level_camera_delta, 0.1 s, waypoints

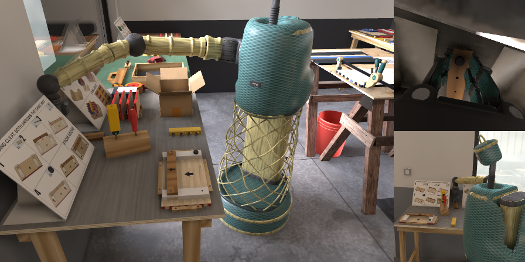R -609 641 1067, 0 100 0, -10 0 99, 34. Base. Camera 695, 0 51 86, 100 0 0

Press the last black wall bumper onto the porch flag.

R501511501500499500500
